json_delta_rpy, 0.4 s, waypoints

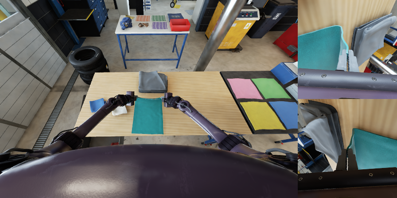R 591 -119 906, 63 29 -72, -75 3 -66, 2. L 602 111 905, 61 -35 -71, 75 -4 66, 3. Base. Head 0 58. Camera 125 0 1638, 53 0 -85, 0 -100 0

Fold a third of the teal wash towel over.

{"right": {"position": {"x": -56.1, "y": 2.5, "z": -21.5}, "rotation": {"roll": -1.4, "pitch": -5.8, "yaw": -1.2}, "grip": 0.00}, "left": {"position": {"x": -55.9, "y": 2.2, "z": -21.3}, "rotation": {"roll": 0.9, "pitch": -5.4, "yaw": 1.3}, "grip": 0.00}, "base": {"forward": -0.1, "left": 0.0, "turn_left": 0.0}}
